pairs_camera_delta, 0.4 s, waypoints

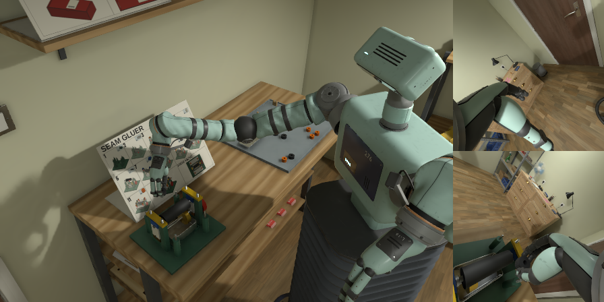R -203 123 1138, 2 80 60, -28 58 -76, 19, tips 13 24 104, 20 56 105, 6 55 105. L 222 210 574, 0 79 61, 84 -34 43, 81, tips 13 10 103, 18 -89 104, 3 -90 105. Base. Camera 992, 0 -79 -61

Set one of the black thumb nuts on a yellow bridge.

R: position x=-36 y=+39 z=-24 rotation rx=+0.1 ry=-3.7 rz=-1.8 grip=-14 thumb thumb_x=+1 thumb_y=+14 thumb_z=-5 index index_x=-1 index_y=-7 index_z=-2 middle middle_x=-1 middle_y=-6 middle_z=-2 | L: position x=+0 y=+1 z=+0 rotation rx=+0.2 ry=+0.5 rz=+0.6 | base forward=+0 left=+0 turn_left=+0.1
